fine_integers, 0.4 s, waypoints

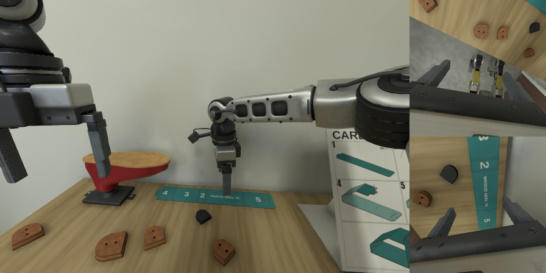R 543 -111 95, 5 -6 -100, 100 -8 5, 98. L 362 179 249, 0 0 -100, 0 -100 0, 110. Base. Camera 133 -10 373, 94 -10 -33, -10 -99 0
54290,-11106,9522,22523,20784,-100,9800,36156,17942,24884,31414,0,13,11000,0,0,0

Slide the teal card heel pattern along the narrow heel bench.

55354,-10393,6954,24438,19657,53,9800,36151,17938,24883,31411,-1,4,11000,0,-1,1
